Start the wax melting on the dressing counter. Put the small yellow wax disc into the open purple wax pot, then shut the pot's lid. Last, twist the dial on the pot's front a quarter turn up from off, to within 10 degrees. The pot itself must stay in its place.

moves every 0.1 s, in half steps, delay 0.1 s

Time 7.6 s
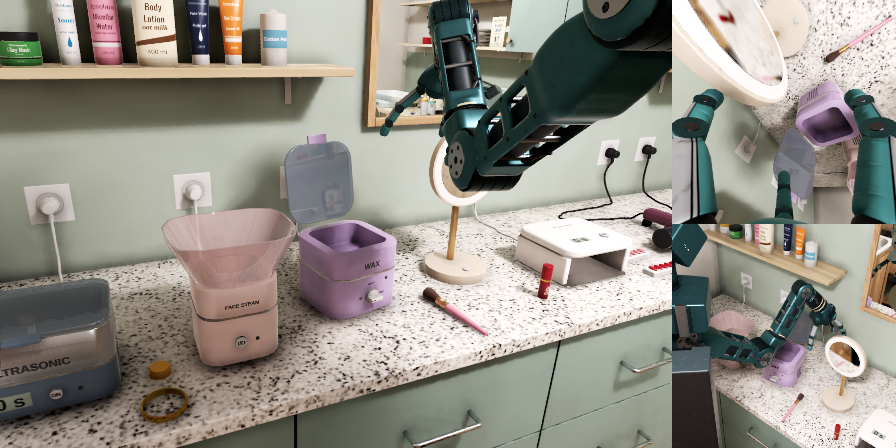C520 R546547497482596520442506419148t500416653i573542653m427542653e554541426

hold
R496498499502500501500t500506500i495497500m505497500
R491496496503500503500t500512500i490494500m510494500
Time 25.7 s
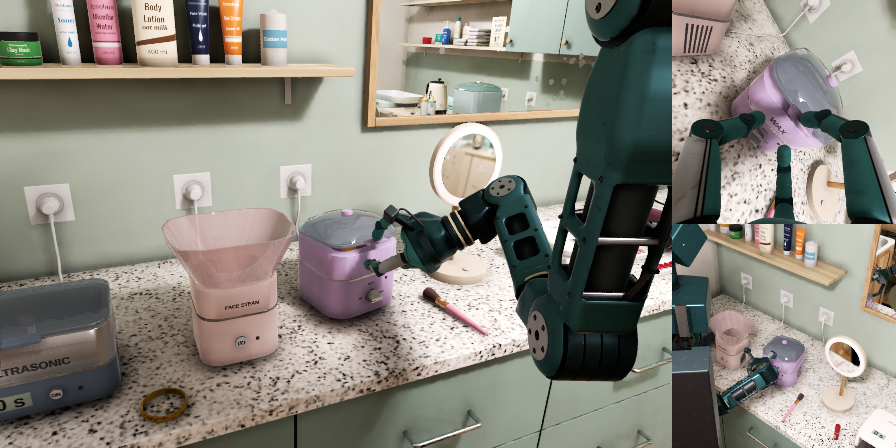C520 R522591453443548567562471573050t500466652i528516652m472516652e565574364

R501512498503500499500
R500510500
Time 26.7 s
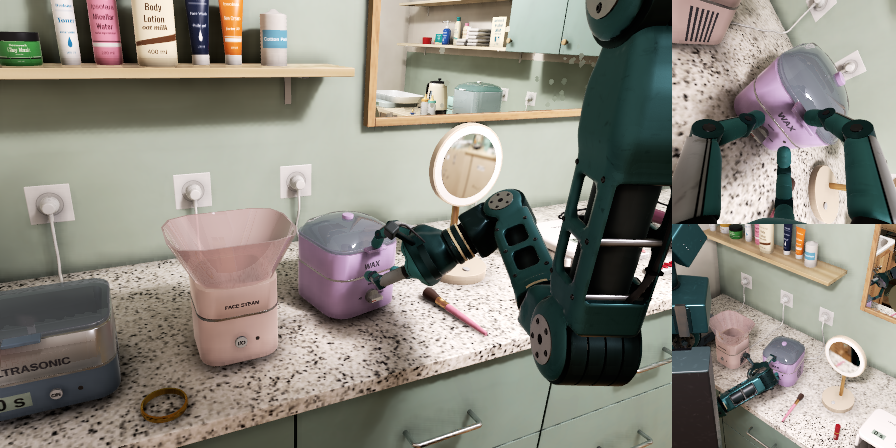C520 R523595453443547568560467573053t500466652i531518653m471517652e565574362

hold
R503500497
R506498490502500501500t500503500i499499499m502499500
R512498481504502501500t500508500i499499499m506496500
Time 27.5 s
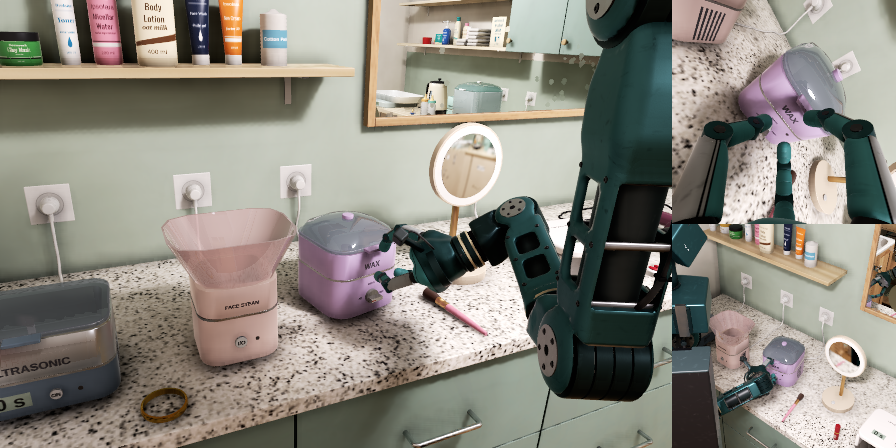C520 R526595448443544570561465571038t500477652i530517652m479512652e565574356

R507538494516502502500t500502500i497498500m503498500
R503542499516502504500i495497501m503498501
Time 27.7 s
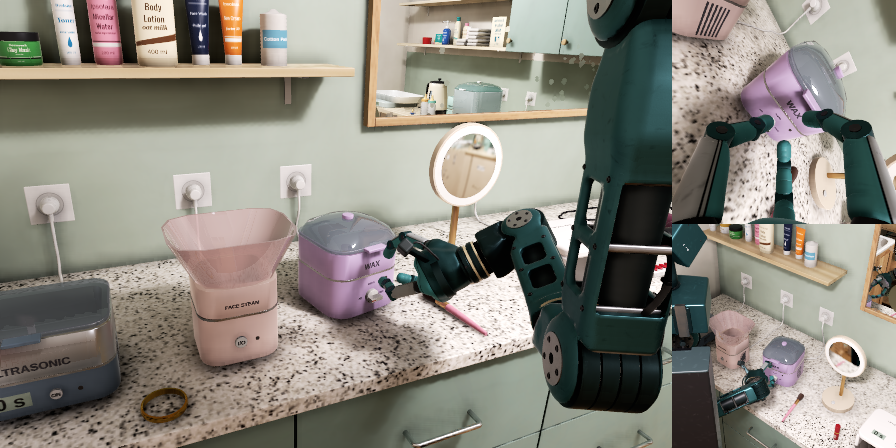C520 R527598447444540572562462569035t500477652i527516652m480512652e565573352

R500544500516502504500t500502501i493496501
R501546498518502503500t500502499i496498499m503498499
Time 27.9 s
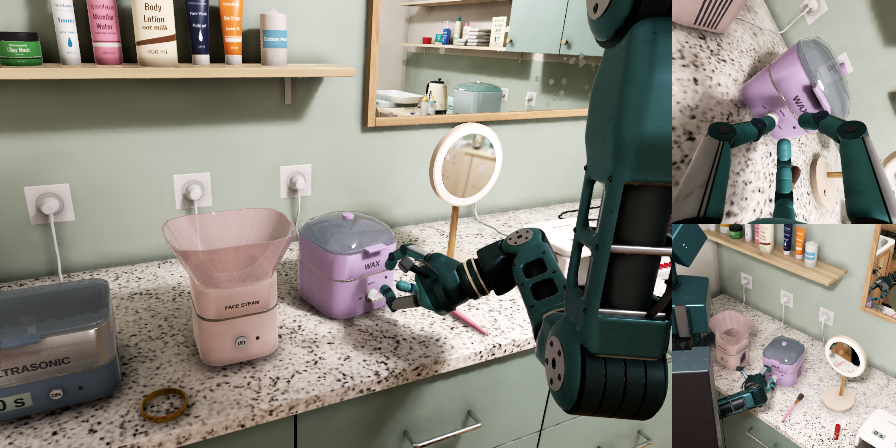C520 R528602447444535575563459566029t500480652i525514652m482510652e564573350

R503544499518504503500t500501500i499499500m501500500
R503540499516504502500i497498500
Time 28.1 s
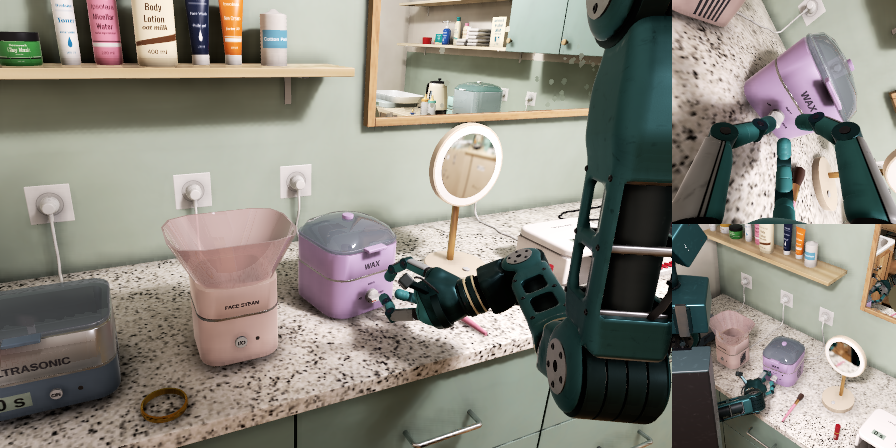C520 R528607447444529577564456563025t500481652i520512652m483510652e564573348

R503534499512502503500t500501500i497498500m502499499
R500524500508502501500t500505498i493496497m507496497
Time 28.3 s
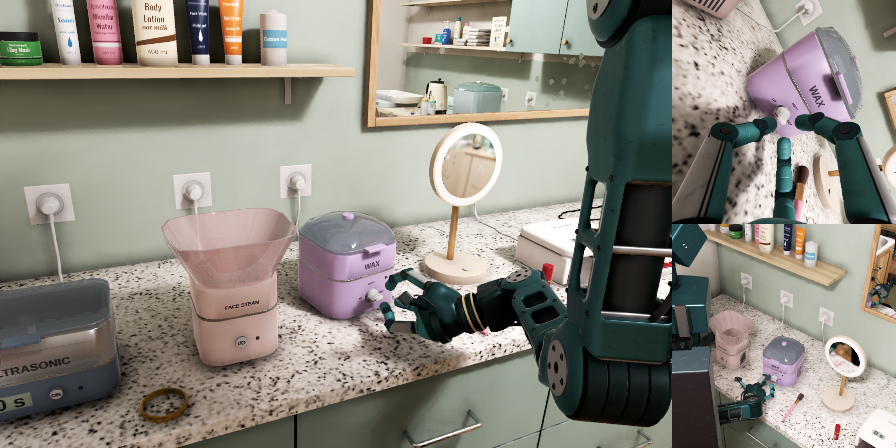C520 R528611447444523580565453559024t500481652i520512652m484510652e564573348

R499514502t500499500i498499500m499500500
R500508500502500501500t500498501
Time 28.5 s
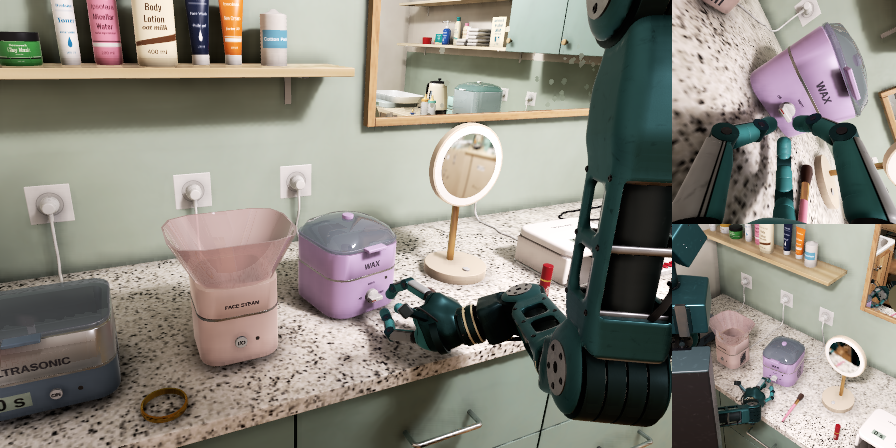C520 R528613447445520581566451557019t500483652i517510651m486508651e564573348

hold
hold
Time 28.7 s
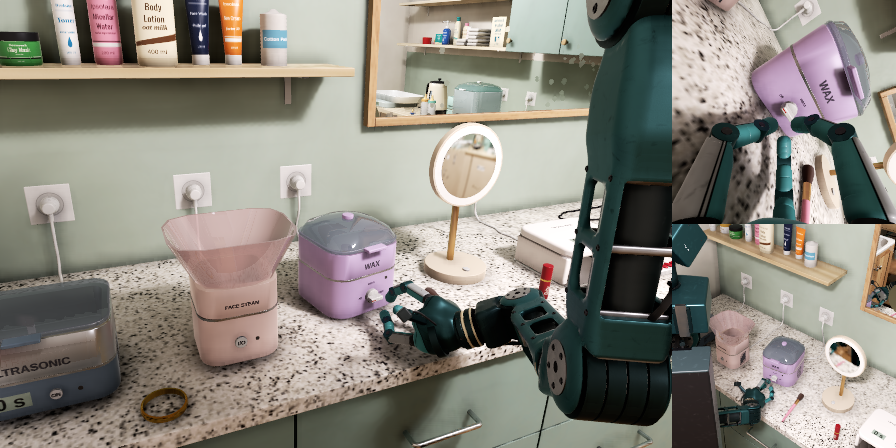C520 R528614447445519581566451557020t500482652i516509652m485509652e564573348

hold
R496500505
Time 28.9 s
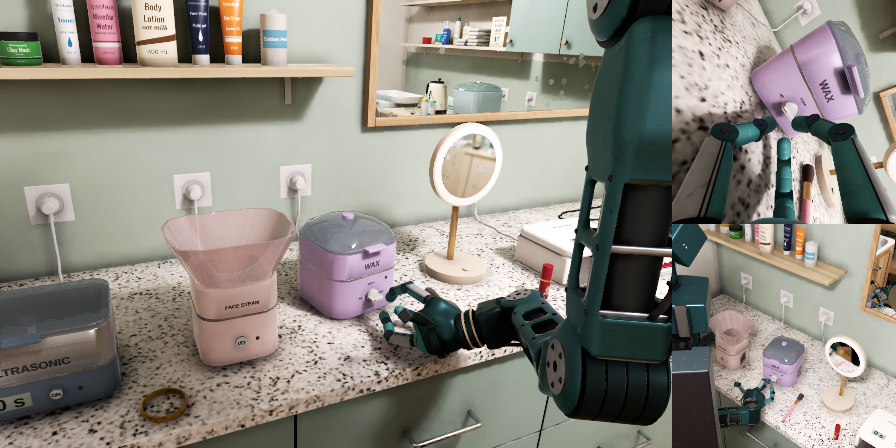C520 R528615447445519581566451557022t500481653i517510652m483510652e564573348

R494502510
R491504518500498500500
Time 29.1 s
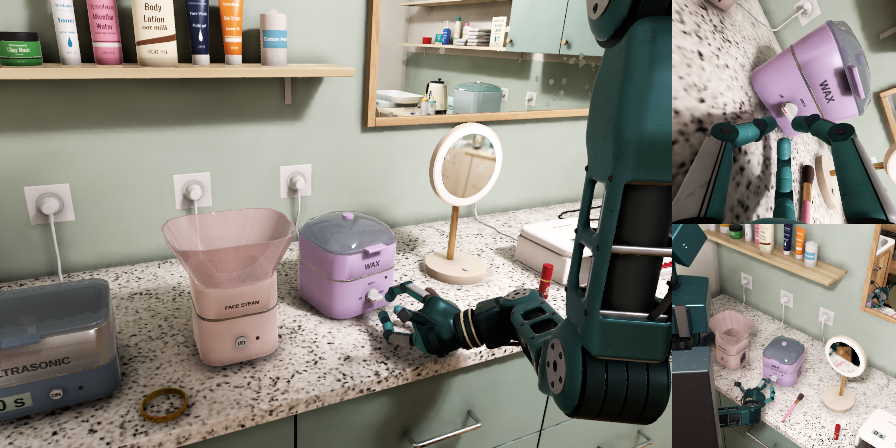C520 R528615447445519581566451557022t500481653i517510652m483510652e564573348

R487504523
R484504524500498500500
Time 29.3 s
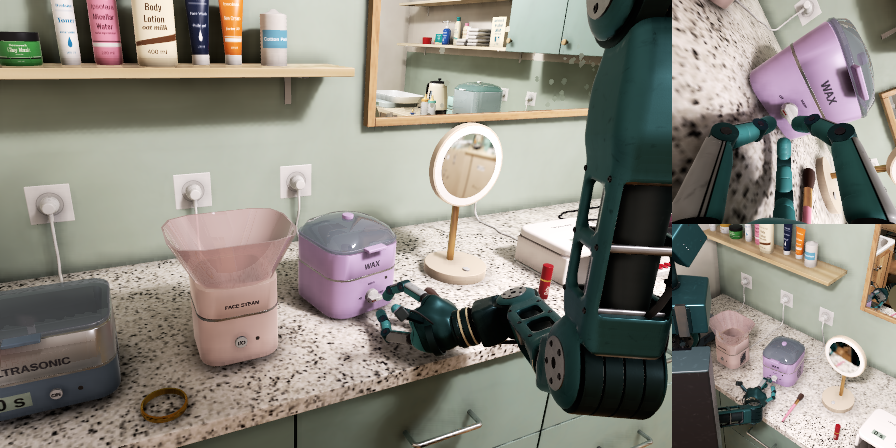C520 R527615449444519581566451557022t500481653i517510652m483510652e564573350

R484504524
R488504519
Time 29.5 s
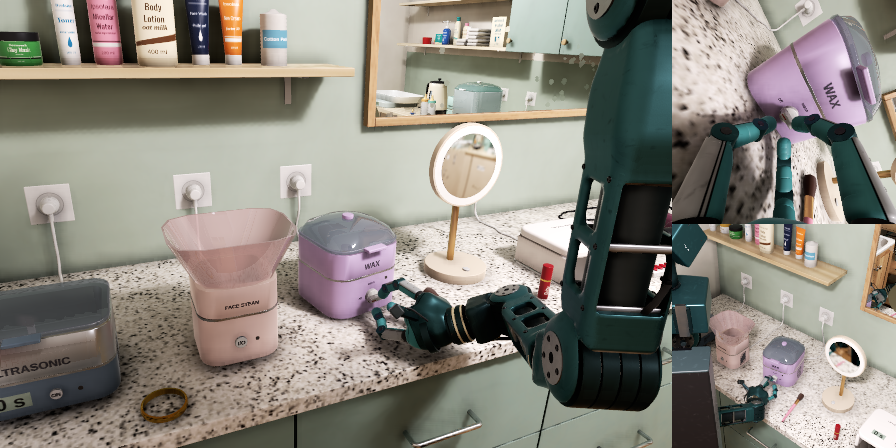C520 R525616452444519580566451557022t500481653i517510652m483510652e565574353

R490504513
R494502510
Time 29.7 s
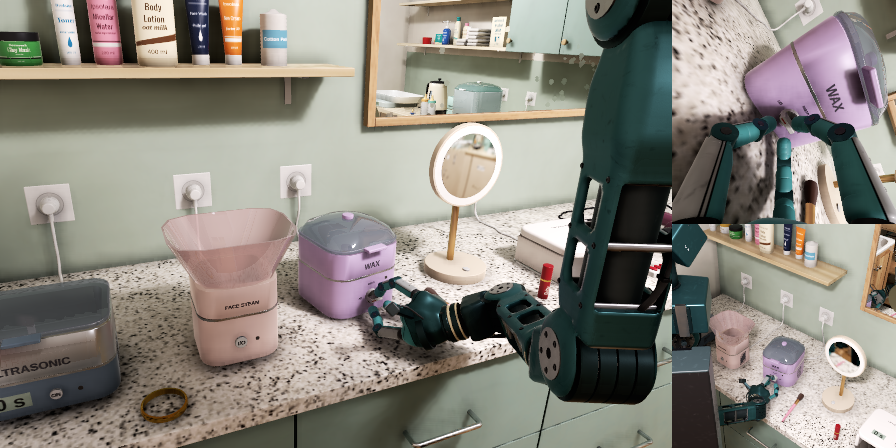C520 R524616454444519580566451557022t500481653i517510652m483510652e565574355

R495500507t500503500i498499500m502499500
R499500504t500505500i496498500m504498500
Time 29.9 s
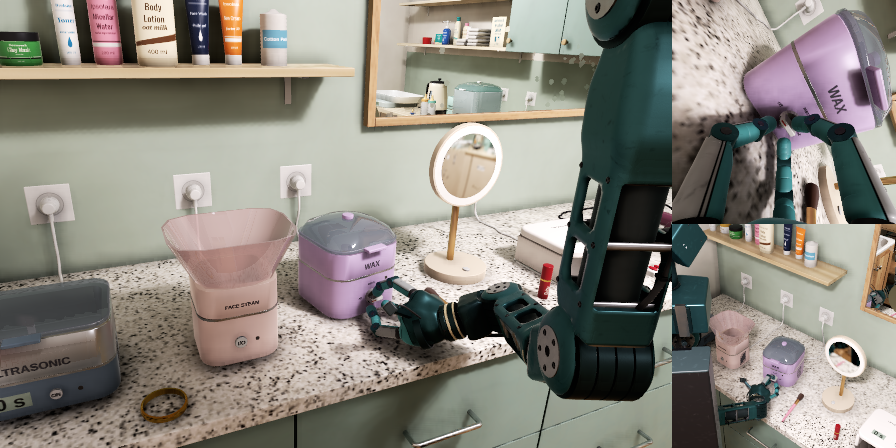C520 R523616455444519580566451557022t500481653i517510652m483510652e565574357

Rt500505500
R500500500t500505500i496498500m504498500
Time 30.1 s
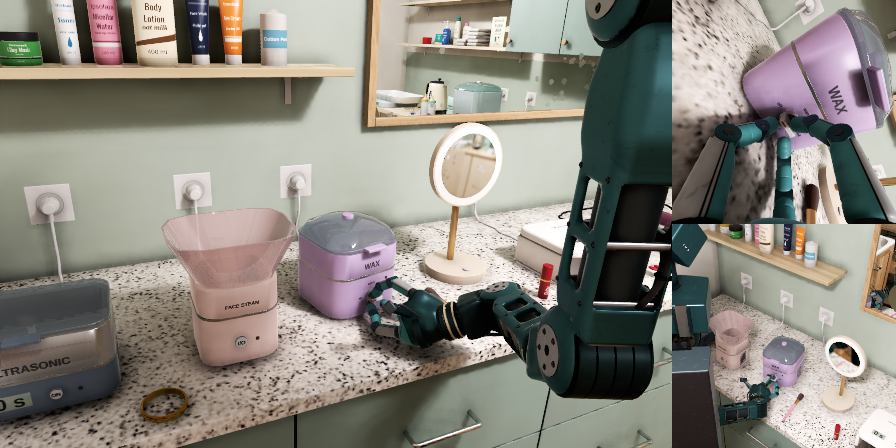C520 R523616455444519580566451557017t500484653i515509652m485508652e565574357

Rt500501500i499499500m501500500
Rt500503498i495497497m504498498
Rt500505497i493496496m506496496
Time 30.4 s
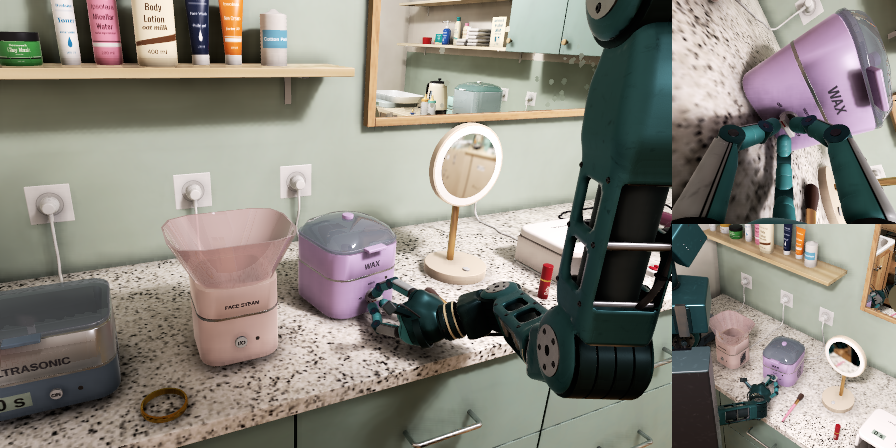C520 R523616455444519580566451557013t500486653i514508653m487507652e565574357

Rt500503498i494497497m504498498
Rt500503498i494496497m503498498
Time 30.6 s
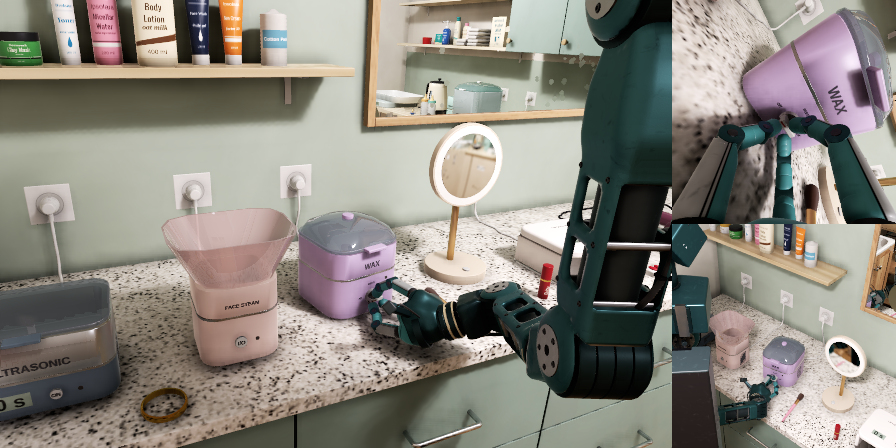C520 R523616455444519580566451557010t500488651i513508652m490506651e565574357

Ri493496496
Rm503498498
hold
R500500500
R498500499491502507500
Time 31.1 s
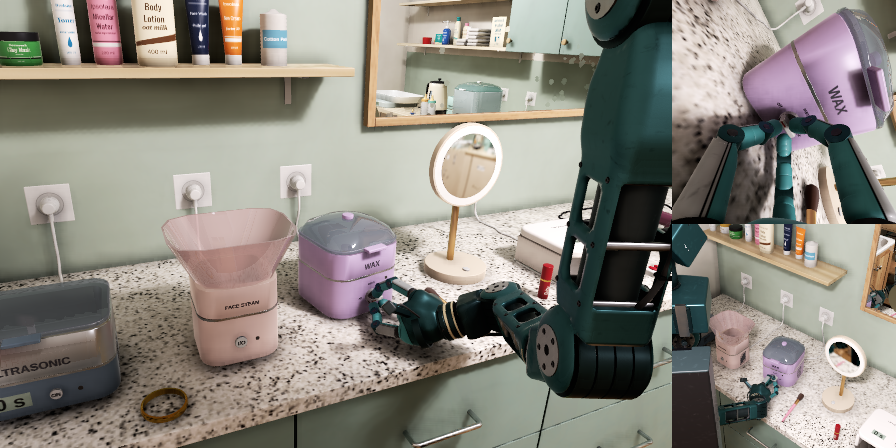C520 R523616455444519580566451557009t500489651i514508652m490506650e565574357

R498500499479504515500m502499499
R498498499470508522500t500503499m503498499
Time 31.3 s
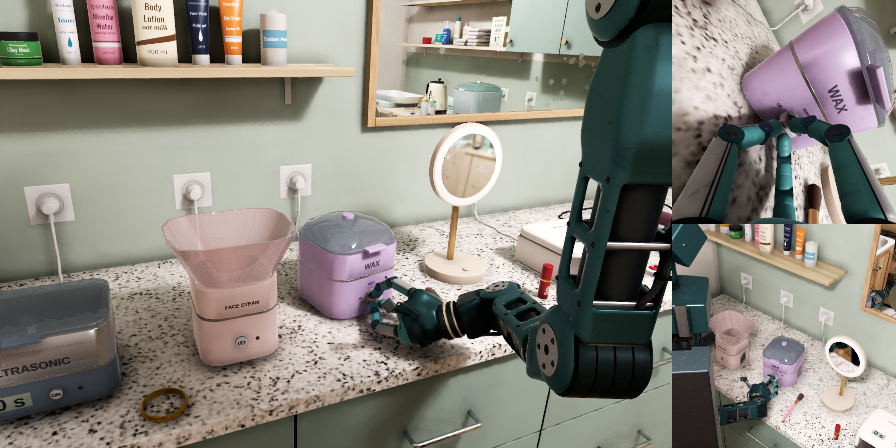C520 R522616455444521580568456559009t500489651i514508652m490506650e565574357

R498498499466510525500
R498496499463512528500m502499499
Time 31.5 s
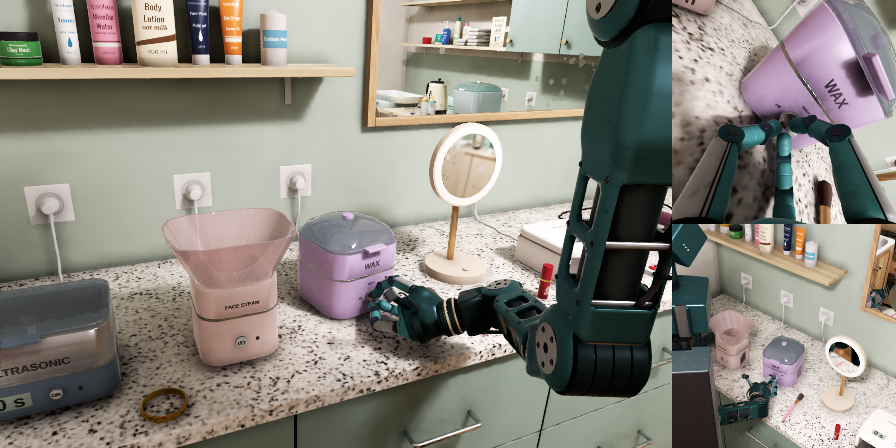C520 R522616455444525579573469561008t500489651i514508652m492505650e565574358

R497496501459514531500
R497496501456518534500
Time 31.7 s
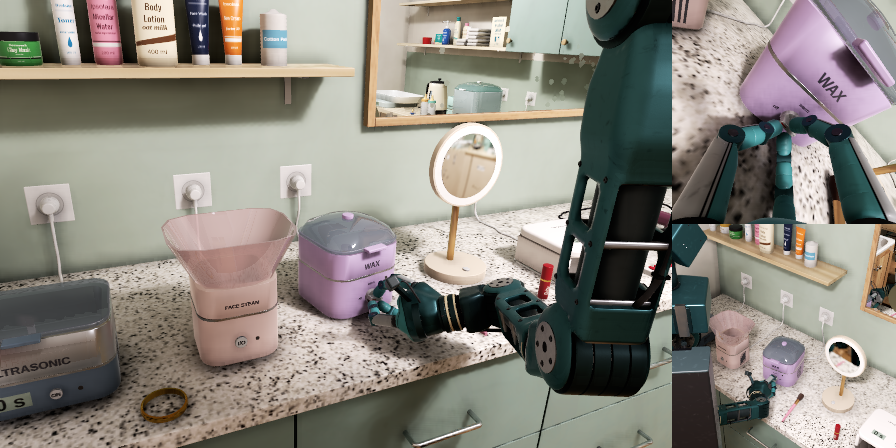C520 R522616455445531578578485561008t500489651i514508652m492505649e565574358

R497496501455522536500
R497496501455524536500t500504498i491495496m502499499
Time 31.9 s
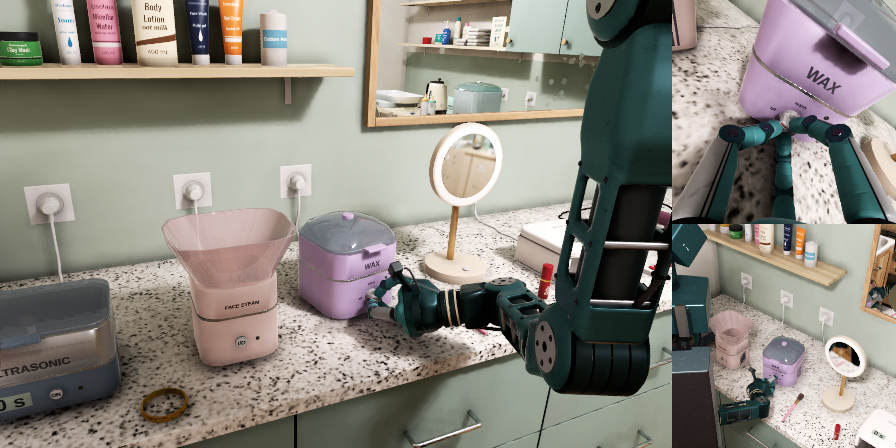C520 R522616455446536576583505556007t500489651i514508652m492504649e565574359

R497496503455526536500t500503499i493496497
R497496503460526540500t500502499m501500500
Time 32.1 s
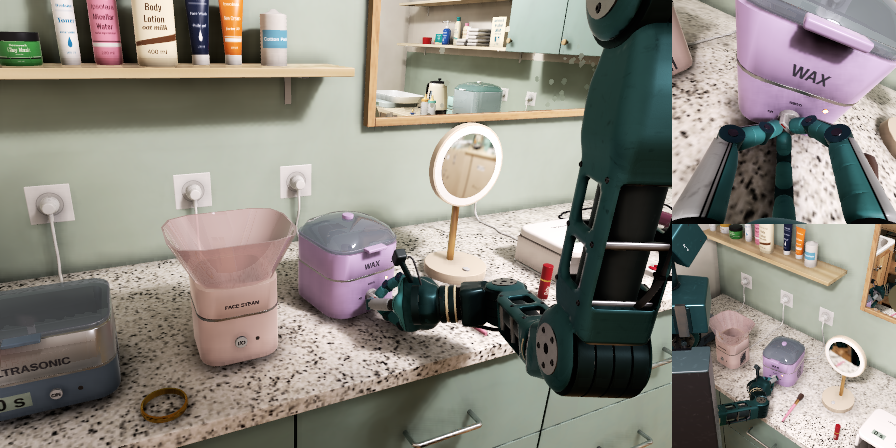C520 R522615455448542574585524546006t500489651i513508651m493504649e565574358

R497498501466526542500
R497498501470526542500t500503498i492495496m502499499
